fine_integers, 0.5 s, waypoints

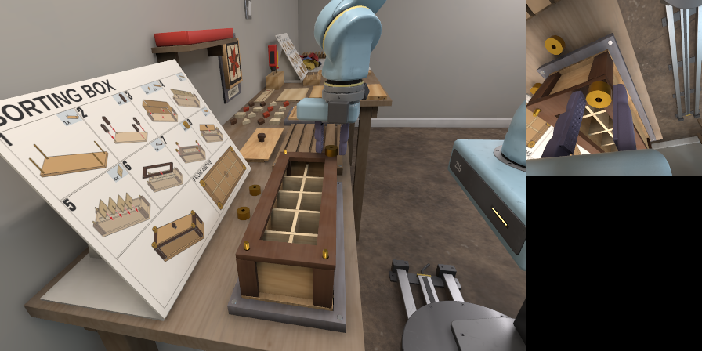R 430 54 87, 0 0 -100, -98 19 0, 32. Base. Camera 443 574 297, 23 -86 -46, -97 -22 -7
42992,5384,8704,-20041,24184,-79,3223,0,0,0

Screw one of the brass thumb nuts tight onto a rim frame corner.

43572,4165,8737,-28830,12432,-108,3223,3,-4,0
